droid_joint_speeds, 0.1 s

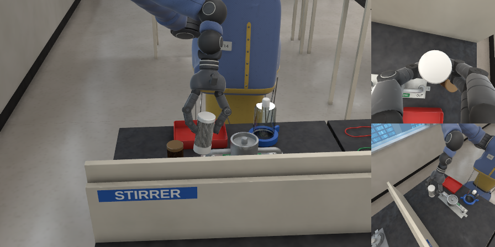R joints 131 24 -119 101 -66 5 -118, 885 -84 219, 50 -2 -87, 19 -97 14, 45, tips 0 -34 176, 15 34 178, -15 34 178. Torso joints 456. Base. Camera 2075 7 958, -85 -11 -52, -11 99 -3

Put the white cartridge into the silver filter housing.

[0.10, -0.21, 0.14, 0.26, -0.10, 0.00, 0.19, 0.80, 0.000, 0.000, 0.000, 0.000, 0.000, 0.000, 0.000, 0.000, 0.000, -0.013, 0.000, 0.000, 0.00]
